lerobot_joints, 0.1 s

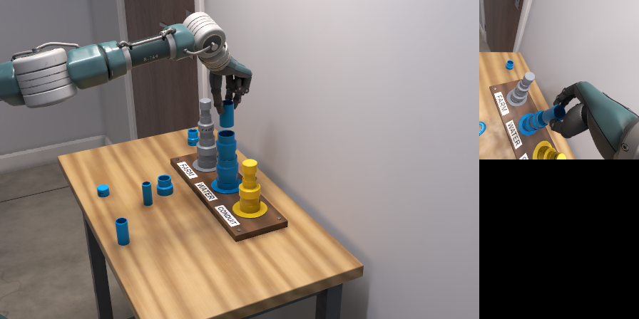R joints 1 107 -3 67 125 -63 -31, 468 -616 231, 0 1 -100, 100 7 0, 27, tips 15 25 124, 24 66 125, 6 67 125, -11 43 56, -22 41 51. Torso joints 575. Base. Camera -598 -1414 796, 72 51 -47, 58 -82 -1
{"j1.pos": 0.6, "j2.pos": 107.2, "j3.pos": -2.6, "j4.pos": 66.5, "j5.pos": 124.7, "j6.pos": -62.5, "j7.pos": -30.6, "grip.pos": 28, "thumb_x.pos": 15.2, "thumb_y.pos": 24.8, "thumb_z.pos": 124.2, "index_x.pos": 23.9, "index_y.pos": 66.0, "index_z.pos": 125.2, "middle_x.pos": 6.2, "middle_y.pos": 66.7, "middle_z.pos": 125.3, "ring_x.pos": -10.6, "ring_y.pos": 42.6, "ring_z.pos": 55.9, "little_x.pos": -22.0, "little_y.pos": 41.4, "little_z.pos": 50.9, "t1.pos": 575.4, "forward.pos": 0.0, "left.pos": 0.0, "turn_left.pos": 0.0}

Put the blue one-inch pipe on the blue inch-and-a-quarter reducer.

{"j1.pos": 1.3, "j2.pos": 106.9, "j3.pos": -3.3, "j4.pos": 67.0, "j5.pos": 124.3, "j6.pos": -62.3, "j7.pos": -30.5, "grip.pos": 12, "thumb_x.pos": 16.2, "thumb_y.pos": 40.7, "thumb_z.pos": 120.1, "index_x.pos": 22.8, "index_y.pos": 59.3, "index_z.pos": 123.3, "middle_x.pos": 6.1, "middle_y.pos": 58.8, "middle_z.pos": 122.3, "ring_x.pos": -10.8, "ring_y.pos": 42.8, "ring_z.pos": 55.5, "little_x.pos": -21.5, "little_y.pos": 41.4, "little_z.pos": 50.9, "t1.pos": 575.3, "forward.pos": 0.0, "left.pos": -0.2, "turn_left.pos": 0.0}
